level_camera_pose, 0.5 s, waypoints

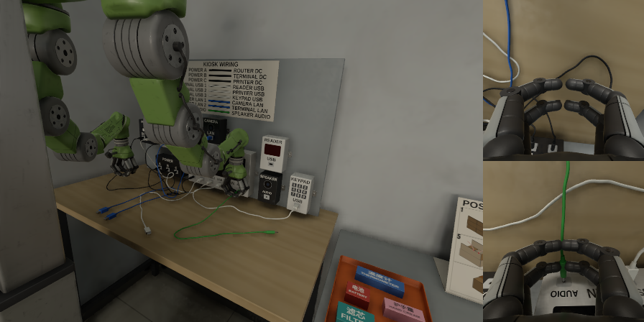R -5 440 963, 0 100 2, -87 -1 48, 0, tips 19 -8 130, 18 4 130, -18 9 130, -18 -11 130. L -526 414 1064, 2 100 4, -94 0 33, 3, tips 19 10 131, 18 -9 130, -18 -10 130, -18 9 131. Base. Camera 1336, 2 28 96, 100 -6 0
R499610491500600502413499548000t500500500i500500500m500500500r500500500 L368603516502600504406500533003t500500500i500500500m500500500r500500500 B500500500

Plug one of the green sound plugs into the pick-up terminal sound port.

R500610493502600504413500548000t500521483i500470472m500470475r500530476 Lm500501500r500501501
